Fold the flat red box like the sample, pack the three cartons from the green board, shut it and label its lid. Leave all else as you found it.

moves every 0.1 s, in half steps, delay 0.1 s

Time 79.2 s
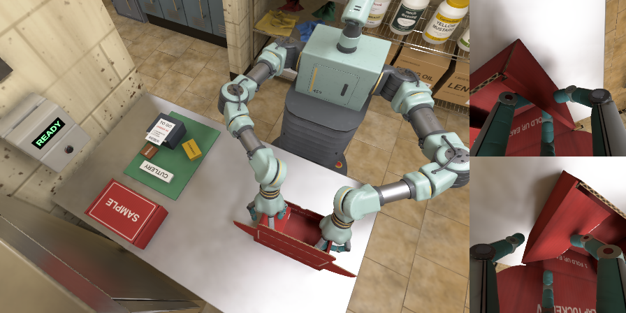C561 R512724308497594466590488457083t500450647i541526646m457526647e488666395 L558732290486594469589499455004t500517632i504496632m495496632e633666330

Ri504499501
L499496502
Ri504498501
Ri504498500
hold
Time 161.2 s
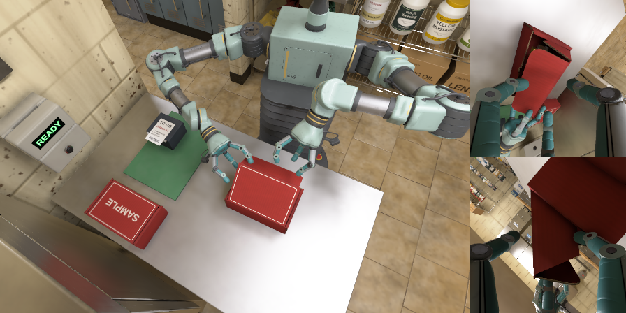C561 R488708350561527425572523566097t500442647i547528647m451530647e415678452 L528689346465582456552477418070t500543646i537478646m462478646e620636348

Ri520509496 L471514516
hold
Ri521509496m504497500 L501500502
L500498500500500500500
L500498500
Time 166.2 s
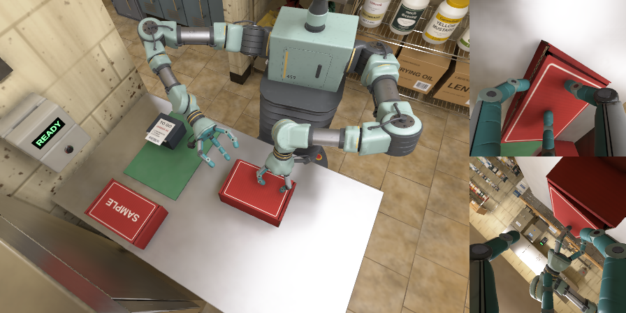C561 R477697361560527425572523566102t500442647i555531646m451528647e415652463 L520719343490598481555489417065t500539647i536480646m463480647e595649345

R491482521e499504525 L505522505
R496488514e499504517 L505520503m503500500
L504518501t500503500i503498502m500498500
hold
Lt500499500i500499502m503499500
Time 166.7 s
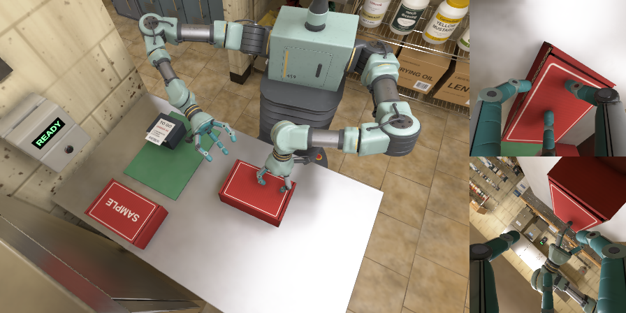C561 R475694364560527425572523566100t500442647i551530646m451528647e415652469 L520721344491598483555491417065t500540647i535480646m463481646e594650345

hold
hold
hold
hold
R505496503
hold
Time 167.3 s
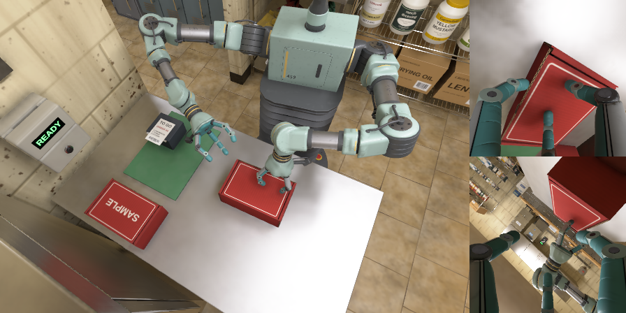C561 R475694364560527425572523566100t500442647i551530646m451528647e415652469 L520722344491598483555490417066t500540647i536479647m463480646e594651344

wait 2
R502498501
hold
R500498500i497498500m503499500 L504500501t500497500i495503499m505502500
R487494491494506510500t500508500i489494500m510494500 L505486503t500487497i483510495m518509496
R469488479489514522500t500509500i489494500m510494500 L505466505t500482495i476514492m524513493
R452484470485520535500t500510500i489494500m510494500 L503434510501506502500t500483495i476514492m523512492
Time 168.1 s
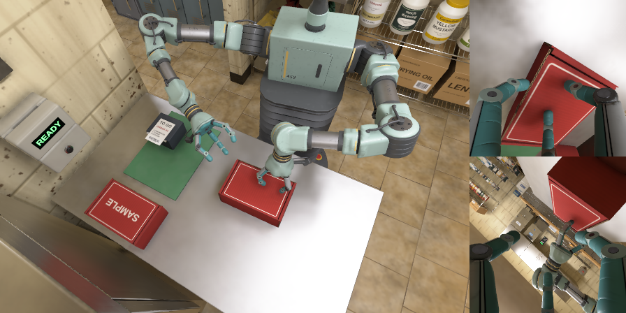C561 R475694364560527424572523565094t500444647i547528646m454527647e415652469 L520722344491598483555490417057t500535646i533481646m468482646e594651345

R439482467486522546500t500507500i490494500m510494500 L498408515502514508500t500487497i484509495m515508495
R432482471488522553500t500508500i490494500m511494500 L484402519503532518500t500490498i490506497m510506497
R425486477492522560500t500512500i490494500m511494500e504482501 L466412518502548529500t500508505i510494507m490494507
R424492488499520565500t500512500i490494500m511494500e504484505 L441440512500560537500t500506506i509495508m491495508
R427498498506514567500t500512500i490494500m511494500e504486505 L421470507497564540500t500501501i500500502m499499502
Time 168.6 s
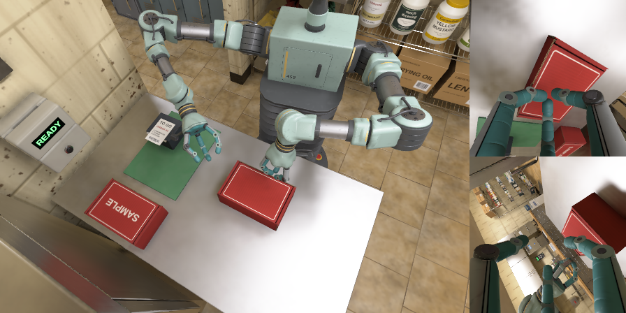C561 R462692357538535414569551552059t500459647i531518646m470518647e415649470 L518706346482597486543495410010t500517642i510494640m490494640e598643346

R447500504508508552500t500513500i490494500m510494500e503486503 L437492503496548530500t500501501i503498502m496498502
R472498506t500513500i494497500m505497500e502488501 L463498502t500500501i502499501m498499501
Rt500506500i496497500m504498500e501494498 L488498501t500501502
Rt500503500i499499500
Rt500503498i495497498m506496497 L503498503501500502500
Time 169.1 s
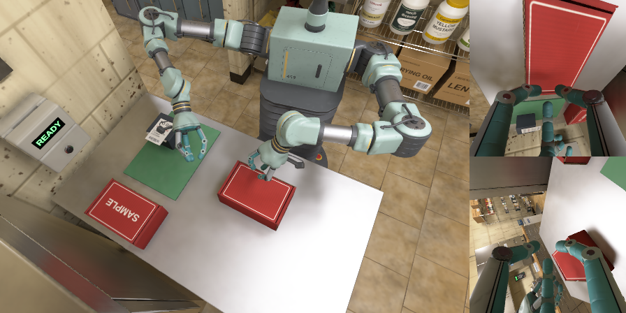C561 R451692357520547414554568550029t500478647i520512647m481511647e416648472 L506703347461592494514499401026t500522647i518490646m482490646e599649344

Rt500501499i499500499m502499499
Rt500504499i495497498m505497498
R499498502501500504500t500506498i493496497m507496497 L496498501499504502500
R486498508505500517500t500508497i491495496m509495496 L479500500496514509500
R473500514511500530500t500498501i503502502m495503502 L454504500493528521500
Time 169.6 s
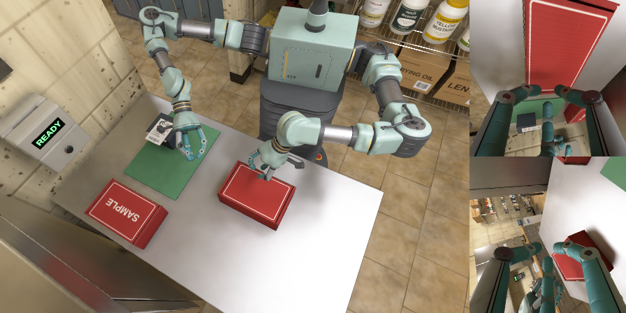C561 R451692357519548414553568550017t500482645i515508645m487507645e416648472 L506703348460592494514500401025t500521647i518490646m482490646e599650344

R463502525519496545500 L425510500489544534500
R463506537527490551500 L402516498484556546500
R469508552536480554500t500498501e503490510 L387518496478562554500
R479510568542470555500e501498510 L381518498472562558500
R494510583547458549500e500504508 L379518498467560561500
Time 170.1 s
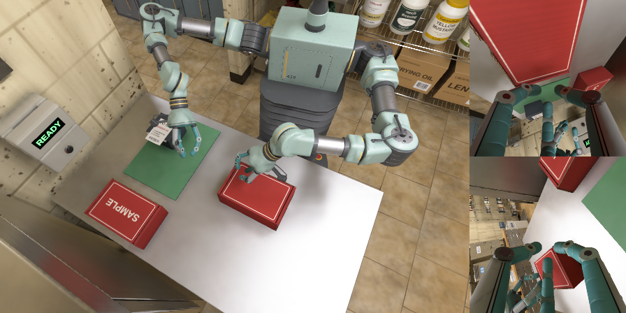C561 R444694362507563422531573561023t500480646i517510646m483510646e417645474 L490705348440580503485492402026t500521647i518490646m482490646e595662343

R508506595549450542500e498510509 L383518497465554560500
R522502602549442534500e498512507 L402516498469542552500
R530496602546438524500e497516503 L427510498474530540500
R536492594540438516500e496516501 L458504499484516525500
R535488580532446510500e498512499
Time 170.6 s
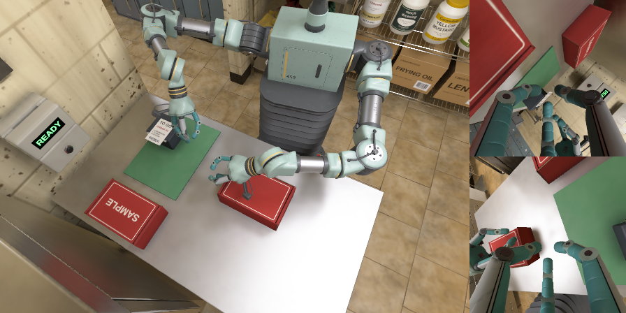C561 R445696381508586450486551585024t500480646i517510646m483510647e416648477 L466708348417554515460462417026t500521647i518490646m482490646e585682346

R525490553520464505500e499506496
hold
L503498503501500502500
R503498503502498499500
hold
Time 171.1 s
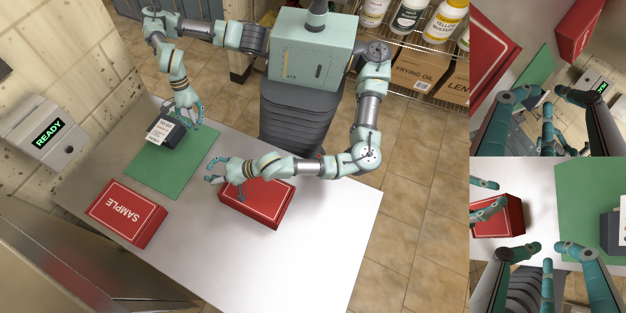C561 R449695392515593465464538585024t500480646i517510646m483510647e416650478 L464708347415550516460457419026t500521647i518490646m482490646e584685347

L502496501
hold
B500496493
B500488478
R499498502 B499478460
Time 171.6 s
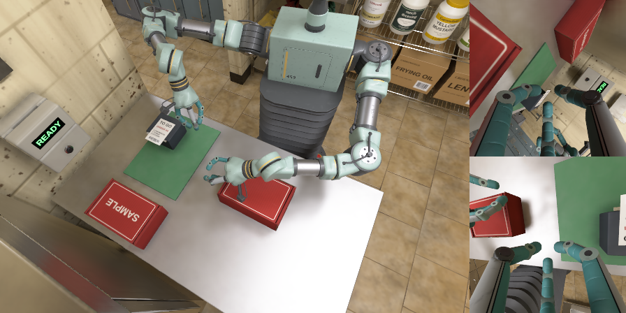C561 R449695393515593466464537585024t500480646i517510646m483510647e416650479 L463708348415550516459457419026t500521647i518490646m482490646e583685347

B498470446
B498466439
B498466440
B498471448
B499480462
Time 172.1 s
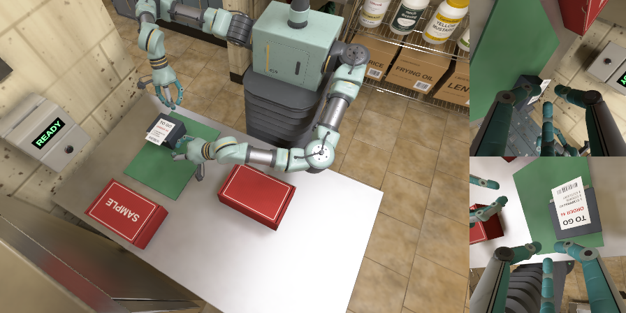C561 R423696421508593463481538591024t500480646i517510646m483510647e408650512 L429709375420550532445457429026t500521647i518490646m482490646e547685350

B499491481
hold
hold
hold
hold
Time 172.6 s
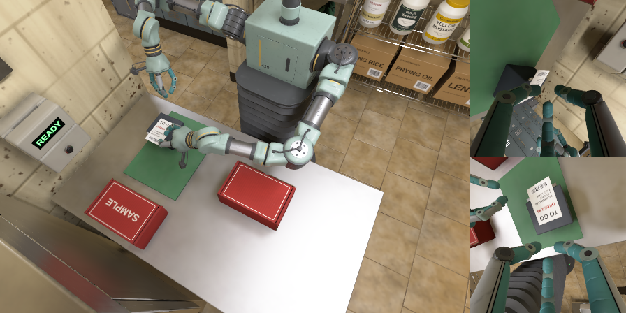C561 R418695432505593463486537592024t500480646i517510646m483510647e407649523 L420708385422549537440457432026t500521647i518490646m482490646e536685353

hold
hold
hold
hold
hold
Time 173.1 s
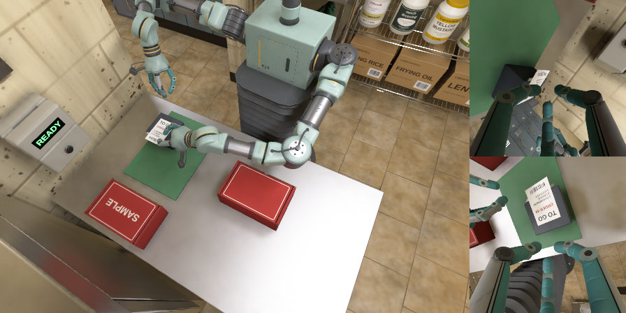C561 R416695433506593463487538592024t500480646i517510646m483510647e407650524 L419708386422550537440457433026t500521647i518490646m482490646e535685354

hold
hold
hold
L501504504501500502500
L499514504502500506500
